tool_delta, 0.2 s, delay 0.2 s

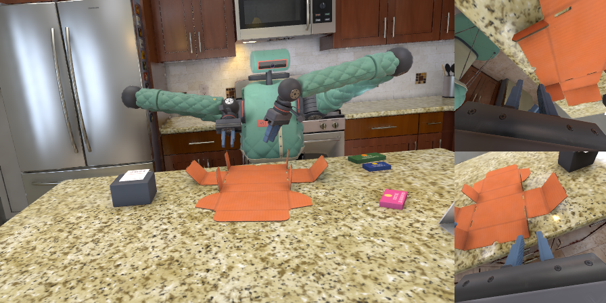R -21 305 1343, -10 64 -76, -99 0 13, 26. L 146 281 1272, -39 90 19, -68 -14 -72, 30. Base. Camera 1307, -2 24 97, 100 8 0

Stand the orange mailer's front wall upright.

R509495534500507500500 L523532496500500500500 B500500500
